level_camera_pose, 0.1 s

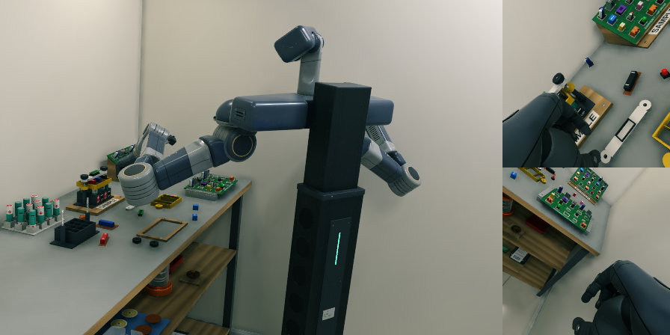R 339 487 2014, 0 100 0, -93 0 36, 11, tips 14 28 124, 15 66 125, 7 43 74, -10 40 66, -21 39 60. L -353 567 1738, -2 100 3, 80 3 -60, 12, tips 15 -28 124, 15 -66 126, 7 -43 74, -10 -40 66, -21 -39 59. Base. Camera 650, 2 26 97, 100 -9 0
R585622754500600500407500536011t500500500i500500500m500500500r500500500l500500500 L412642684498600503580503440012t500500500i500500500m500500500r500500500l500500500 B500500500

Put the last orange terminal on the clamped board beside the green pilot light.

R585622754500600500407500536012i500499500 L401642672498600502578502438012r500500499
